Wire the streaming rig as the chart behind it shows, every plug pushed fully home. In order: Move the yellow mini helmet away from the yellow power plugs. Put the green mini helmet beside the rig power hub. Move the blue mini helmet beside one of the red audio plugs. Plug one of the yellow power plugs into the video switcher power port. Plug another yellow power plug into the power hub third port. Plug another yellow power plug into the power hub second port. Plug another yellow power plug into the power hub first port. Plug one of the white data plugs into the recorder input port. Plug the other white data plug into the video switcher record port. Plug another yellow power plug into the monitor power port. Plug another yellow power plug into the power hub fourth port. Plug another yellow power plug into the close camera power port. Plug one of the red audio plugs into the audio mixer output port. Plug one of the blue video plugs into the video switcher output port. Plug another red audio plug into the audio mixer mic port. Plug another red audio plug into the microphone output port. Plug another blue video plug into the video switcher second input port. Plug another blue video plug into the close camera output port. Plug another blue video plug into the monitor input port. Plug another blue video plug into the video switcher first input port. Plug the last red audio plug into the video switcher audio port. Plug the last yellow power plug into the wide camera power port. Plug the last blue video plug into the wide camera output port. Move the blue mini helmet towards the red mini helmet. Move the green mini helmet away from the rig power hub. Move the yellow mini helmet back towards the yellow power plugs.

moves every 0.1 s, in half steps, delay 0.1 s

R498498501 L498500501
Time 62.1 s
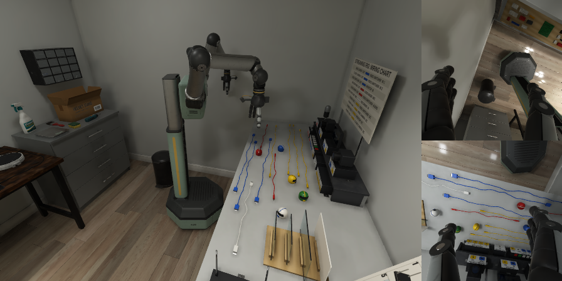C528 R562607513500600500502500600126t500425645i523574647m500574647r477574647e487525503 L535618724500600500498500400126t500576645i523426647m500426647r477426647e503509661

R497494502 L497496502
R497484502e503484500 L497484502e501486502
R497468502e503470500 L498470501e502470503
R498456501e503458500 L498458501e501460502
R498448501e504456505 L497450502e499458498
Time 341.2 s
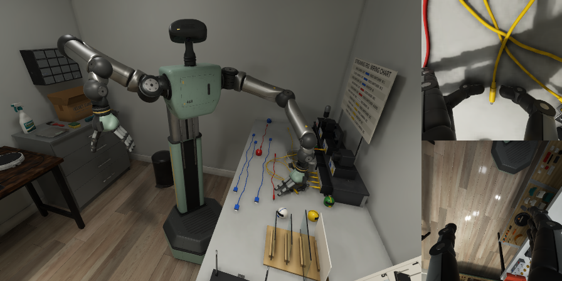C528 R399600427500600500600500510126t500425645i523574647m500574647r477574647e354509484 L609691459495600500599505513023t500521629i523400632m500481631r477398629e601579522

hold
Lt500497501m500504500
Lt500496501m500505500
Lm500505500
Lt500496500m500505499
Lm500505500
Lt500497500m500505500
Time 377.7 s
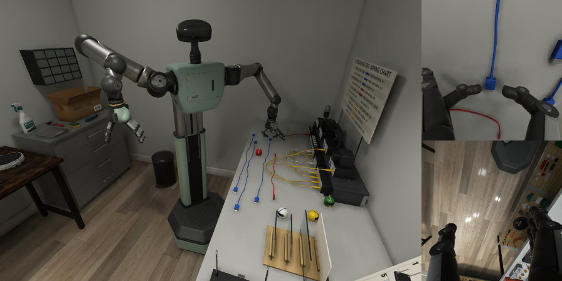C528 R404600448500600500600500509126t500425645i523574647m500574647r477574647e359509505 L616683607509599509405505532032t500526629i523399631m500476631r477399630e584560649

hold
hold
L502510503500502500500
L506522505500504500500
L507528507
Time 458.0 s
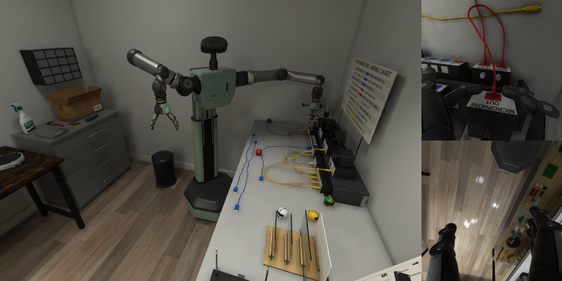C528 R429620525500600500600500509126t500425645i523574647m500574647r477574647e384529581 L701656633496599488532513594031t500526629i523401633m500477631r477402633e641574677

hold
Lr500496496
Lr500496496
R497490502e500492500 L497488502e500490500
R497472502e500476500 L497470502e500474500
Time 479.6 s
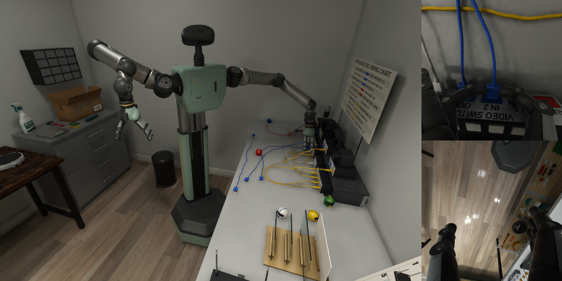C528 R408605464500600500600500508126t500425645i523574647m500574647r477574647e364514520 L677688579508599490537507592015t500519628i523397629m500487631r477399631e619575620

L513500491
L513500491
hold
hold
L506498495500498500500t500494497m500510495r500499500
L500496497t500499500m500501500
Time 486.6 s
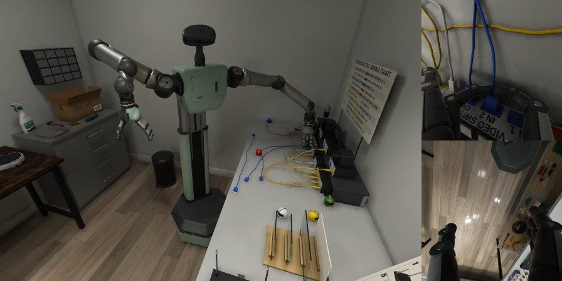C528 R409605463500600500600500508126t500425645i523574647m500574647r477574647e364514520 L673689579486591460531542585000t500511628i523405636m500494630r477405636e618578620

L503498498i500507504r500507504e504498492
L506498495i500506504r500506504
L510498493
L516498491i500505502r500505503
L521500488i500502501r500503501
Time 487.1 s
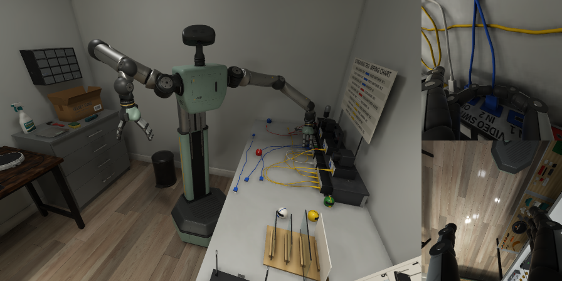C528 R408605463500600500600500508126t500425645i523574647m500574647r477574647e364514520 L673689579486591460531542585000t500511628i523414642m500494630r477414642e619578618

L524500485i500502501r500501500
L524498485i500503502r500501500
Li500503501r500504502
L518500487
L513498491
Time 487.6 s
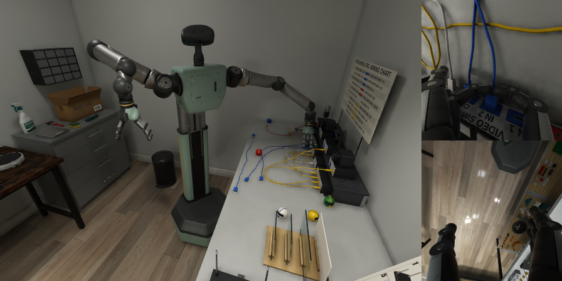C528 R408605464500600500600500508126t500425645i523574647m500574647r477574647e364514520 L674689580485591461530542586000t500511628i523419644m500494630r477418643e619580616

Li500503501r500502501
hold
hold
L507498493i500501500m500518488
L502496496500500500500t500494495i500494497m500510492r500494497
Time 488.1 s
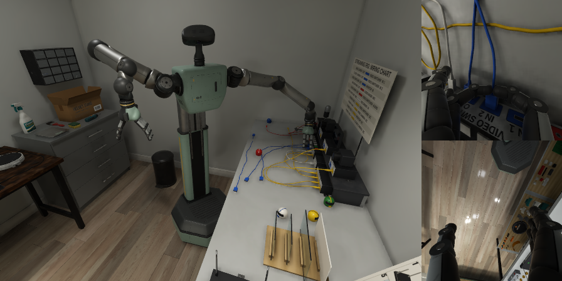C528 R408605464500600500600500508126t500425645i523574647m500574647r477574647e364514520 L674689579486591461530542585000t500511628i523422645m500494630r477421645e619579618

Lt500506501i500483491m500495499r500484490
L502496496t500513502i500482489m500483501r500482489
L500494497t500515502i500483489m500481501r500485490
L498492501t500515502i500488491m500483501r500489491
L492472503t500512501m500493500
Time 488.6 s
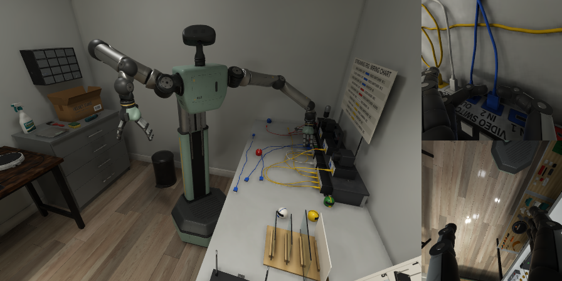C528 R409605463500600500600500508126t500425645i523574647m500574647r477574647e364514520 L674689579486591460530542586019t500519629i523405635m500482630r477404635e619578619

L482448506t500504500m500499501
L461434514t500499499m500501500
L440430519500502500500m500501500
L431424517499508498500t500497500
L433420509496514495500
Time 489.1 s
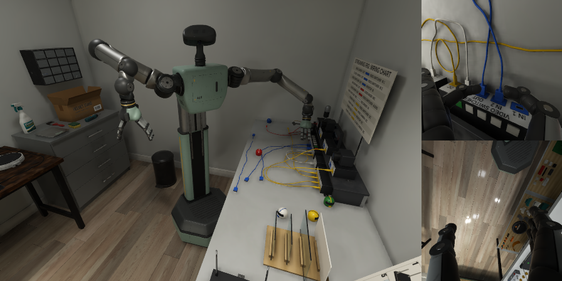C528 R409605463500600500600500508126t500425645i523574647m500574647r477574647e364514520 L666676582486591461531542586034t500527629i523398629m500476631r477398629e614566633

L439418494493518493500t500499500
L446418477487522492500e461470552
L444434456490526493500e474484536
L435456441495528494500e489492513
L428476434498528494500e498498501
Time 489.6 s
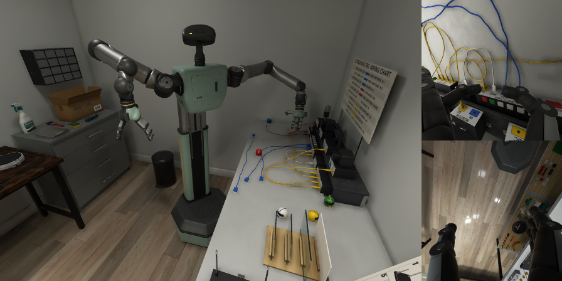C528 R409605463500600500600500508126t500425645i523574647m500574647r477574647e364514520 L650654578486589457549544575032t500525629i523398629m500476630r477398629e604556650

L425490431500530493500e507506493
L424496429501530492500
L424498429503530490500
L423500430507530490500
L425500431511530492500
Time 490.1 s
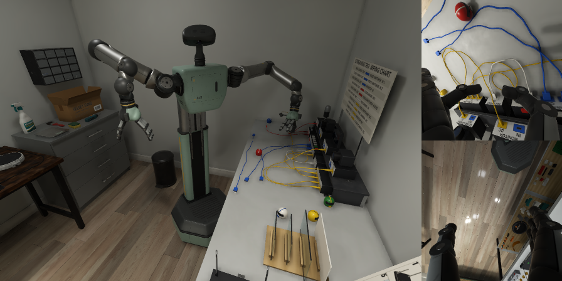C528 R409605463500600500600500508126t500425645i523574647m500574647r477574647e364514520 L629651559482591462571538559032t500525629i523398629m500476630r477398629e606557647

L424498429511530492500
L423498427510530490500
L424498429507530490500
L425498431503530490500
L423500430500530493500
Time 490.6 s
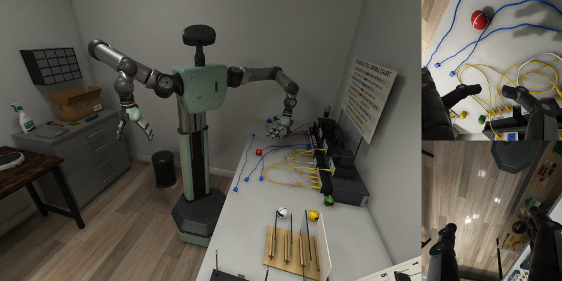C528 R409605463500600500600500508126t500425645i523574647m500574647r477574647e364514520 L609651540482596476589526539032t500525629i523398629m500476630r477398629e616565629

L424500432498530494500e524524414
L425500433497530492500
L424498432496530491500
L423500430495532494500
L423500430495532494500e502514393
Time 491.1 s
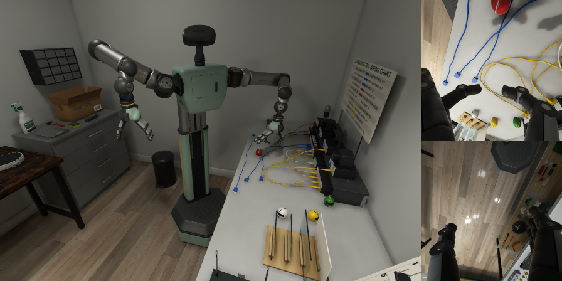C528 R409605463500600500600500508126t500425645i523574647m500574647r477574647e364514520 L588651521484596479598519511032t500525629i523398629m500476630r477398629e623572605

L424500432495530494500e496500392
L424498429493530493500e491486391
L424502432494530495500e483492394
L428510434494530495500e476504402
L437532440492530496500e469524416
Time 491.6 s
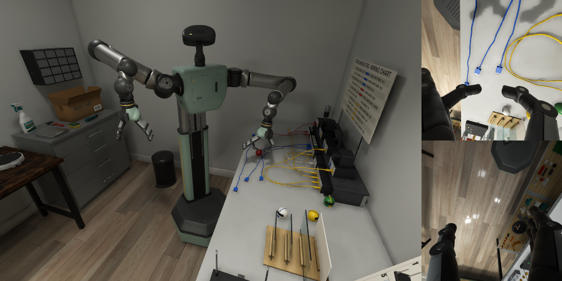C528 R409605463500600500600500508126t500425645i523574647m500574647r477574647e364514520 L566652501484597480597512481032t500525629i523398629m500476630r477398629e621573575

L446554445492530496500e468538432
L455574461492530496500e471544449
L465586476492528496500e476552470
L478582486493520497500e479556488
L485574493494510499500e481548494
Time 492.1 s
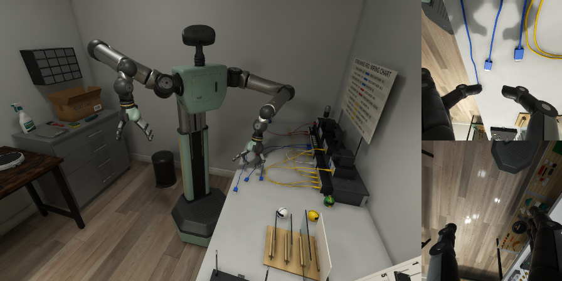C528 R408605463500600500600500508126t500425645i523574647m500574647r477574647e363514520 L552668487482596478589506454032t500525629i523398629m500476630r477398629e613582557

L492558496497504500500
L496544498
L497524500
hold
hold
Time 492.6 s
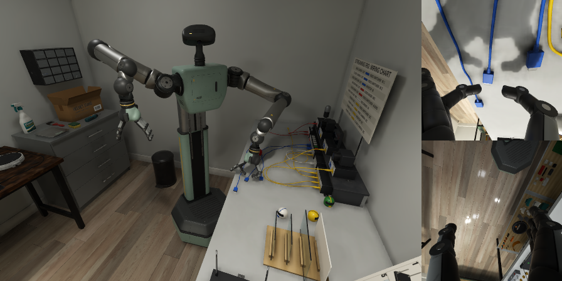C528 R408605463500600500600500508126t500425645i523574647m500574647r477574647e363514520 L549682485481596478586505449032t500525629i523398629m500476630r477398629e609591556

hold
hold
hold
L502498503
hold
hold
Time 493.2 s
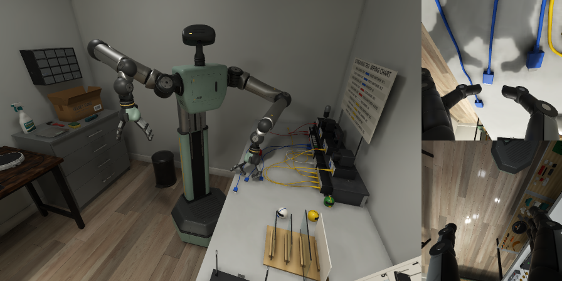C528 R408605463500600500600500508126t500425645i523574647m500574647r477574647e363514520 L549682485481596478586505450032t500525629i523398629m500476630r477398629e609591556

hold
L495510506500502500500
L490522510
L490530510500502500500
L494532509500504500500
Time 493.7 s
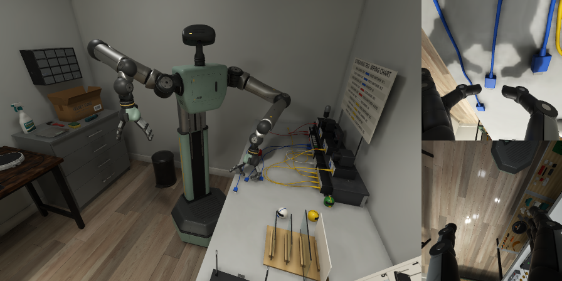C528 R408605463500600500600500508126t500425645i523574647m500574647r477574647e363514520 L548685486481596478586505449032t500525629i523398629m500476630r477398629e609593556

L497526507
L498518504
L500510503
hold
Lt500501502
